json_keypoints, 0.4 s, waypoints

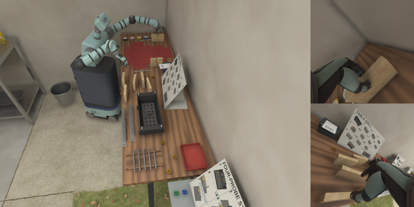R 491 -351 1051, 0 0 -100, 94 -34 0, 31, tips 13 9 104, 13 69 105, 5 37 62. L 626 485 944, 0 0 -100, 21 -98 0, 18, tips 13 -24 105, 18 -54 106, 3 -54 106. Base. Camera 1039 -1674 2026, -14 68 -72, 98 20 0
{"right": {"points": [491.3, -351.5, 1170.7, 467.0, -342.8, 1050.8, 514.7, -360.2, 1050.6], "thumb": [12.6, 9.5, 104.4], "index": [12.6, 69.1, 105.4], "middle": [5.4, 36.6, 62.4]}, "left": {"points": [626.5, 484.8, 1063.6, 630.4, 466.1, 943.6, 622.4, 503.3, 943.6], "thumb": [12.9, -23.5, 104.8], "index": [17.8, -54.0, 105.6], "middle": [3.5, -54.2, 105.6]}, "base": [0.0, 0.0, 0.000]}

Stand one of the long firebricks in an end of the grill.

{"right": {"points": [491.2, -351.8, 1170.6, 466.9, -343.1, 1050.7, 514.7, -360.5, 1050.6], "thumb": [12.6, 9.6, 104.4], "index": [12.6, 68.9, 105.4], "middle": [5.5, 36.9, 61.6]}, "left": {"points": [626.5, 484.6, 1063.7, 628.5, 474.6, 943.7, 624.3, 494.2, 943.7], "thumb": [18.0, -62.7, 82.2], "index": [16.7, -26.7, 91.5], "middle": [4.5, -38.2, 97.5]}, "base": [0.0, 0.1, 0.000]}
